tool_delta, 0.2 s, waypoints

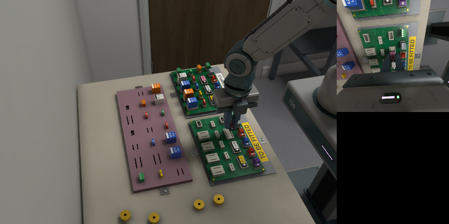R 174 677 624, 1 100 -1, 97 0 22, 13. Base. Camera 730, 0 71 70, 100 0 0

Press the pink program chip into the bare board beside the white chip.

R500500511500500500487 B500500500
